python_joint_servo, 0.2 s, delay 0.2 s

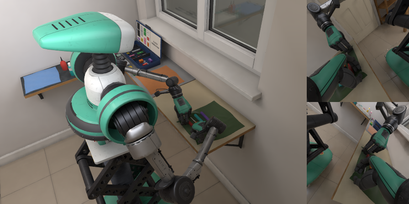R joints 13 37 -26 108 69 -76 -60, 373 -122 13, 1 2 -100, 2 100 2, 15, tips 16 36 122, 23 66 124, 6 66 123, -10 40 63, -21 39 56. L joints 42 42 -64 105 76 -57 -45, 374 36 13, -1 -1 -100, 2 100 -1, 14, tips 16 -37 121, 23 -66 123, 6 -66 123, -9 -40 63, -21 -40 57. Torso joints 276. Base. Camera -101 -771 956, 29 71 -65, 88 -45 -10
right.servo_j([0.228, 0.647, -0.452, 1.891, 1.204, -1.325, -1.039])
right.gripper.move(0.015)
right.move_thumb(0.016, 0.036, 0.122)
right.move_index(0.023, 0.066, 0.124)
right.move_middle(0.006, 0.066, 0.123)
right.move_ring(-0.010, 0.040, 0.063)
right.move_little(-0.021, 0.039, 0.056)
left.servo_j([0.728, 0.734, -1.117, 1.830, 1.332, -1.001, -0.779])
left.gripper.move(0.014)
left.move_thumb(0.016, -0.037, 0.121)
left.move_index(0.023, -0.066, 0.123)
left.move_middle(0.006, -0.066, 0.123)
left.move_ring(-0.009, -0.040, 0.063)
left.move_little(-0.021, -0.040, 0.057)
torso.move(0.276)
base.move(0.000, 0.000, 0.000)

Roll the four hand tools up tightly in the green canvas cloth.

right.servo_j([0.237, 0.630, -0.469, 1.889, 1.187, -1.321, -1.026])
right.gripper.move(0.000)
right.move_thumb(0.016, 0.045, 0.120)
right.move_index(0.023, 0.060, 0.123)
right.move_middle(0.006, 0.059, 0.122)
right.move_ring(-0.010, 0.040, 0.059)
right.move_little(-0.021, 0.040, 0.053)
left.servo_j([0.731, 0.710, -1.123, 1.819, 1.316, -1.001, -0.766])
left.gripper.move(0.001)
left.move_thumb(0.016, -0.044, 0.120)
left.move_index(0.023, -0.058, 0.123)
left.move_middle(0.005, -0.060, 0.122)
left.move_ring(-0.009, -0.040, 0.059)
left.move_little(-0.021, -0.040, 0.054)
